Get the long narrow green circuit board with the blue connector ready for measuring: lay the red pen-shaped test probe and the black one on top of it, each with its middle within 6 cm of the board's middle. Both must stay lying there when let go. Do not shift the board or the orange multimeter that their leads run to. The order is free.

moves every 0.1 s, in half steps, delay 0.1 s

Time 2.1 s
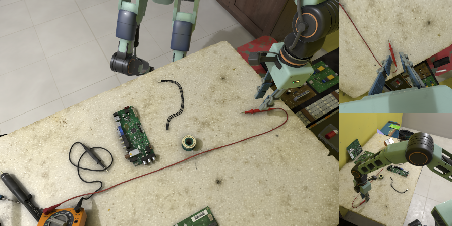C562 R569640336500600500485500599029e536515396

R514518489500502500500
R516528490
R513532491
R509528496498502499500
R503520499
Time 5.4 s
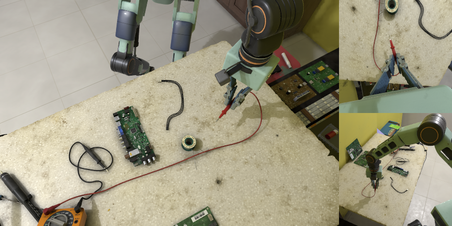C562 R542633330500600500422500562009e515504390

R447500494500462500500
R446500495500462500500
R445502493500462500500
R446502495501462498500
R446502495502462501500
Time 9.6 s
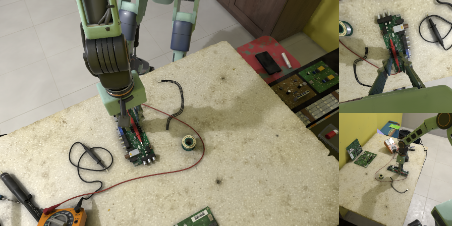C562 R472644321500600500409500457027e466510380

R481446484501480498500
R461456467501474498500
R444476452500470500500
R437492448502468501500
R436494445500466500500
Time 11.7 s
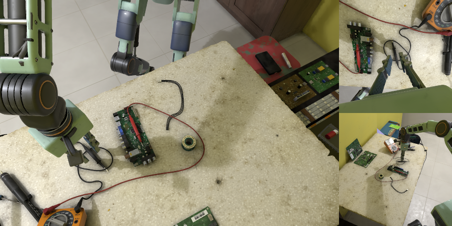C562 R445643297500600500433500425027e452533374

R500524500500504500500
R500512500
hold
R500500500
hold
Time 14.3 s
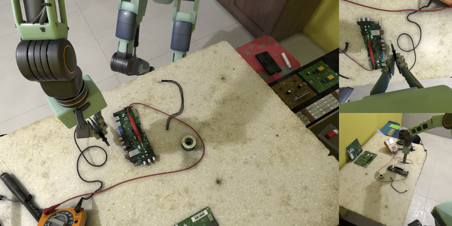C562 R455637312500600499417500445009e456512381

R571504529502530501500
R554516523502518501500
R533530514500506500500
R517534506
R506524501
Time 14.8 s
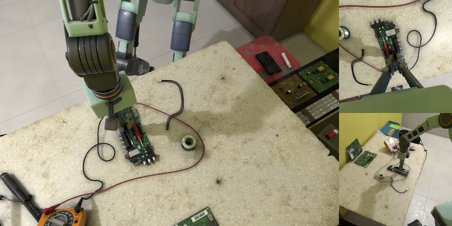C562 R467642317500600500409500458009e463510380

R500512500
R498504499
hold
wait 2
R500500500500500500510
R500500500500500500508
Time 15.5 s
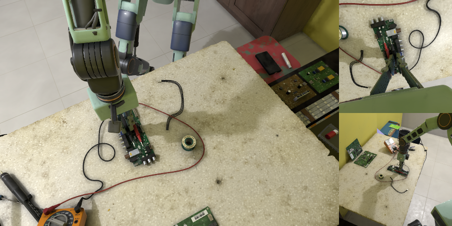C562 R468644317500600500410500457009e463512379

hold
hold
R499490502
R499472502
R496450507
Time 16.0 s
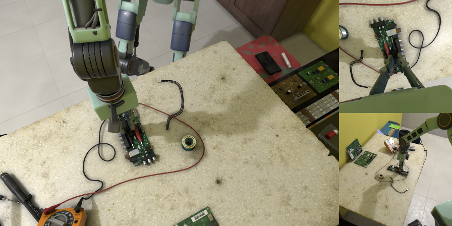C562 R468643317500600500410500457017e463511380

R494432517
R490426524
R488432528
R486446527
R489458521
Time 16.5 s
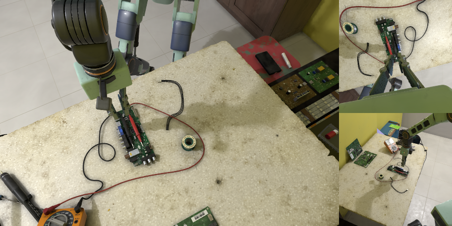C562 R465627322500600499410499457017e463499389

R494474513
hold
R501498503
hold
R500500500
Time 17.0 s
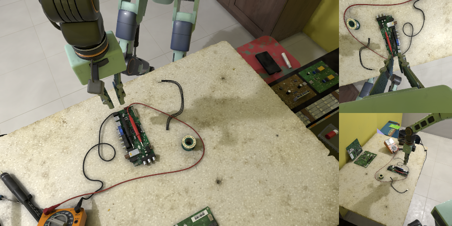C562 R464620325500600500410500457017e462494393

hold
hold
hold
hold
hold
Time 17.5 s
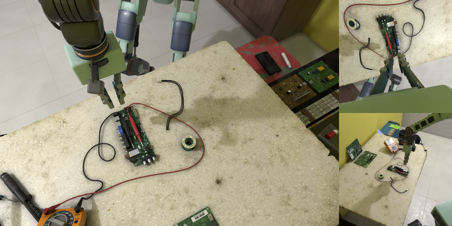C562 R464620325500600500410500457017e462494393

hold
hold
hold
hold
hold
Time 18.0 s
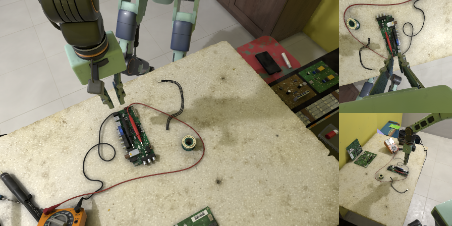C562 R464620325500600500410500457017e462494393

done
